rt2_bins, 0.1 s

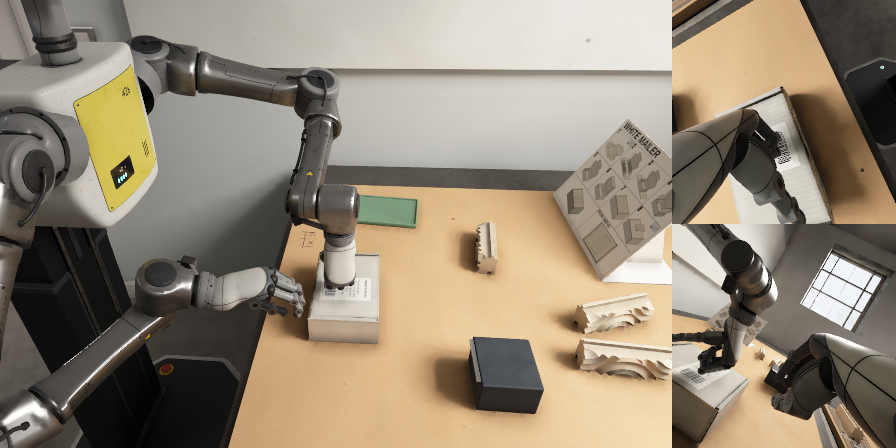R 458 -174 176, 56 21 -80, 80 9 59, 17, tips 16 34 134, 25 67 135, 7 67 135, -11 68 132. L 514 23 84, -17 63 -75, -20 73 66, 38, tips 9 10 133, 22 -46 69, 7 -42 70, -11 -41 63. Base. Camera 617 -813 805, -8 82 -56, 100 9 -2

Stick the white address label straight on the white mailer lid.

0 128 128 128 128 128 128 213 128 128 128 128 128 128 128 128 128 128 128 128 128 128 124 128 128 128 162 128 128 128 128 128 128 128 128 128 128 128 128 128 128 128
